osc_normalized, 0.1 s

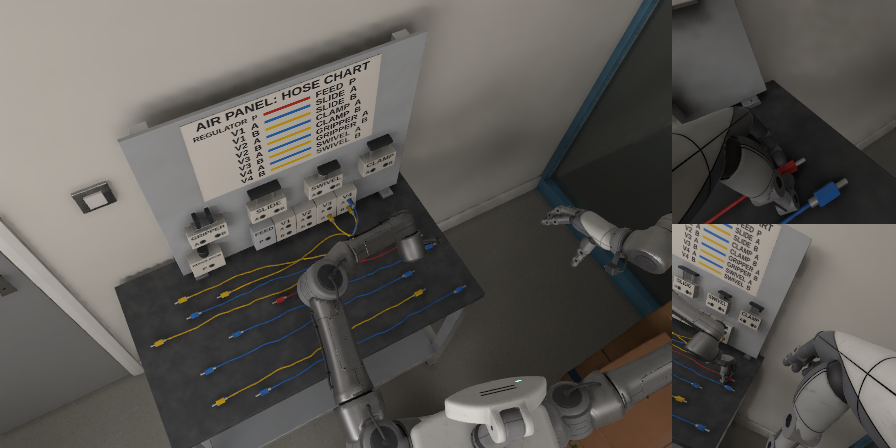R 455 -299 396, 16 24 -96, 94 27 23, 104, tips 9 -10 133, 25 112 135, 6 113 135, -11 113 131. L 717 -54 3, 4 -33 -94, -99 -14 0, 2, tips 18 -38 122, 19 -66 123, 7 -47 80, -11 -44 71. Base. Camera -90 383 1598, 49 -11 -87, -17 -98 2

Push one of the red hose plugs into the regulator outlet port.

[0.000, 0.000, 0.000, 0.000, 0.000, 0.000, -1.00, 0.000, 0.000, 0.000, 0.000, 0.000, 0.000, 0.000, 0.000, 0.000, 0.000, 0.000, 0.000, 0.000, 0.000, 0.000, 0.000, 0.000, 0.000, 1.00, 0.007, -0.065, -0.039, 0.013, 0.059, -0.045, 0.000, 0.000, -0.006, 0.000, 0.000, -0.006, 0.000, 0.000, 0.000]
